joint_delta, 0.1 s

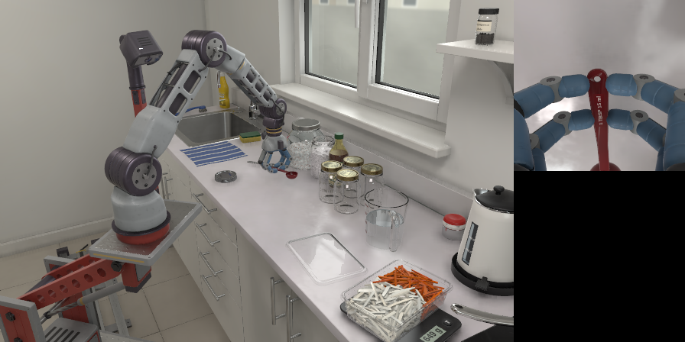R joints -62 38 98 0 43 14, 531 515 952, 1 1 -100, 67 74 1, 13, tips 19 -15 130, 18 13 130, -18 14 129, -18 -13 130. Torso joints 464. Base. Camera 995 -1040 1638, -30 87 -39, 95 31 -5

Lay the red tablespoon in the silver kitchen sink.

R505454505501520577487t500508496i500486492m500488493r500513493 B500500500
